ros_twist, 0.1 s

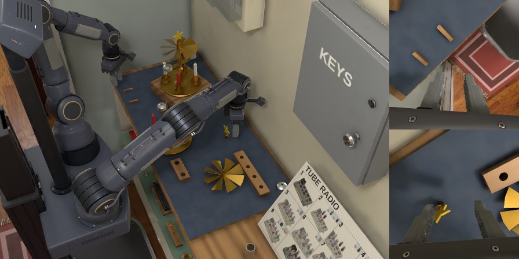R 626 -32 101, -1 1 -100, -41 -91 0, 55. L 295 381 137, -1 0 -100, -76 -65 1, 27. Base. Camera 34 -1103 1386, 26 64 -73, 92 -40 -3

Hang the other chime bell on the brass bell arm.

right_twist: {linear: {x: 0.059, y: -0.226, z: -0.033}, angular: {x: 0.00, y: 0.03, z: 0.42}}
right_gripper: {position: 0.055}
left_twist: {linear: {x: 0.001, y: -0.005, z: 0.002}, angular: {x: 0.00, y: 0.00, z: 0.00}}
left_gripper: {position: 0.027}
cmd_vel: {linear: {x: 0.000, y: 0.000}, angular: {z: 0.00}}
